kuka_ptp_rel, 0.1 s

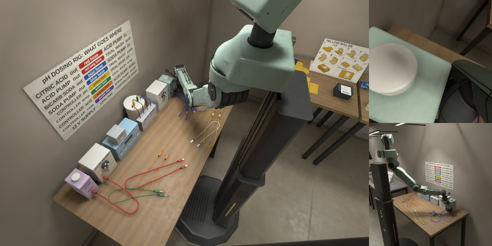R joints 58 37 49 -3 -70 53, 462 -551 902, 29 36 -89, -22 -88 -43, 11, tips 22 35 129, 23 78 130, 8 53 89, -13 48 79. Torso joints 806. Base. Camera 97 542 1976, 15 -61 -78, -96 -27 3

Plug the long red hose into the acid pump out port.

PTP_REL {A1 0.48, A2 -0.37, A3 1.66, A4 0.16, A5 -1.26, A6 -0.57}
